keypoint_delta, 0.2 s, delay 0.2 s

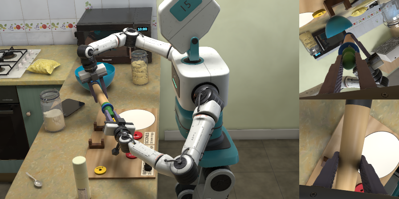R -276 920 1753, 18 98 7, 92 -19 33, 43. L -213 911 1577, -34 -1 94, -89 -31 -33, 27. Base. Camera 1074, -2 47 88, 100 4 0

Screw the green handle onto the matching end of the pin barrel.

R500498500510499503491503497 L502500500533497512467503488 B500500500
